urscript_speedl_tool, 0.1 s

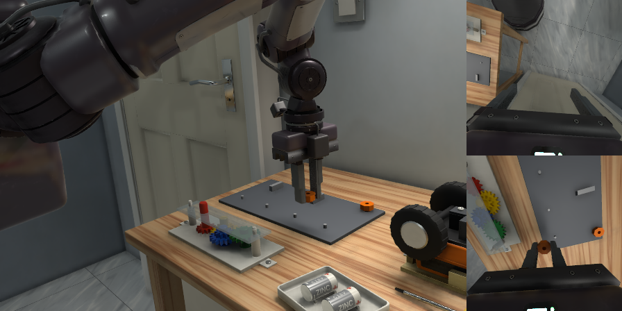R 107 298 748, 0 100 0, 87 0 49, 25. L -278 81 1152, 0 100 0, -76 0 65, 110. Base. Camera 373, -3 28 96, 100 9 0

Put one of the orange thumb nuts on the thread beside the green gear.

speedl(in_tool([0.006, -0.163, -0.026, 0.03, -0.01, -1.32]), a=5) # right
rq_move(212) # right
speedl(in_tool([0.000, 0.000, 0.000, 0.00, 0.00, 0.00]), a=5) # left
rq_move(0) # left
set_base([0.000, 0.000, 0.00])
